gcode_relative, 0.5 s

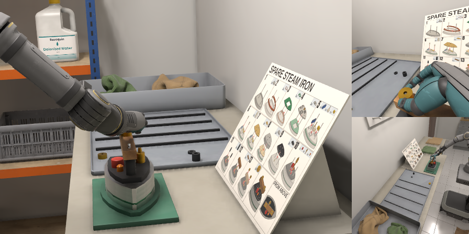R 508 41 147, -15 82 -56, 98 19 0, 9, tips 12 24 104, 13 55 105, 6 38 53. Base. Camera 453 -1154 467, 14 96 -24, 99 -15 -4

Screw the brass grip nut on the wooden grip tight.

G91 G1 X-0.6 Y0.7 Z0.5 A0.0 B0.0 C-12.4 S0.0
